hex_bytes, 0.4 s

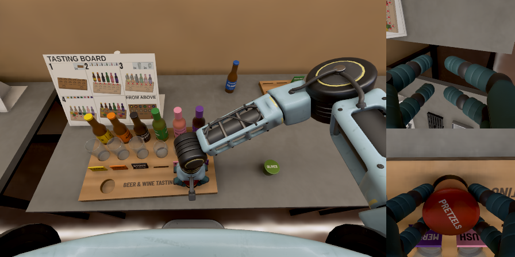R -6 580 169, 0 100 0, -100 0 -6, 34, tips 19 -25 130, 19 26 131, -19 25 131, -19 -25 131. L -540 417 153, 0 92 39, 0 39 -92, 12, tips 19 1 128, 19 -27 131, -19 -27 131, -19 0 125. Base. Head 0 57. Camera 1470, 0 84 54, 100 0 0

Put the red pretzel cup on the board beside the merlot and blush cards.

8017F88567C77E07FFD2C8008008008008008008008008008008008007FB801802800800800E33800800800800800800800800800800800800800800800800800
